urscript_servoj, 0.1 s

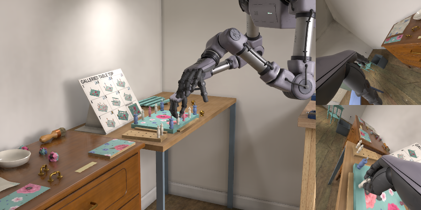R joints -26 30 101 44 -34 -25, 332 -390 70, 7 1 -100, 94 34 7, 7, tips 15 36 124, 21 59 125, 5 58 125, -12 42 56, -28 40 51. L joints 0 8 130 155 87 -164, 466 288 316, 12 34 -93, -88 -40 -26, 96, tips 15 12 123, 26 -105 124, 5 -106 125, -16 -106 122, -40 -102 103. Torso joints 667. Base. Camera 866 1571 604, -21 -95 -23, -98 22 -1
servoj([-0.4539, 0.5251, 1.7553, 0.7746, -0.5928, -0.4388]) # right
rq_move(235) # right
set_thumb([0.015, 0.036, 0.124]) # right
set_index([0.021, 0.059, 0.125]) # right
set_middle([0.005, 0.058, 0.125]) # right
set_ring([-0.012, 0.042, 0.056]) # right
set_little([-0.028, 0.040, 0.051]) # right
servoj([0.0006, 0.1396, 2.2687, 2.7037, 1.5149, -2.8639]) # left
rq_move(0) # left
set_thumb([0.015, 0.012, 0.123]) # left
set_index([0.026, -0.105, 0.124]) # left
set_middle([0.005, -0.106, 0.125]) # left
set_ring([-0.016, -0.106, 0.122]) # left
set_little([-0.040, -0.102, 0.103]) # left
set_torso([0.667])
set_base([0.000, 0.000, 0.0000])

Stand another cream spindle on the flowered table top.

servoj([-0.4528, 0.5288, 1.7547, 0.7870, -0.5953, -0.4522]) # right
rq_move(255) # right
set_thumb([0.016, 0.039, 0.123]) # right
set_index([0.022, 0.057, 0.124]) # right
set_middle([0.005, 0.057, 0.124]) # right
set_ring([-0.012, 0.043, 0.056]) # right
set_little([-0.027, 0.040, 0.051]) # right
set_base([0.000, 0.000, -0.0001])
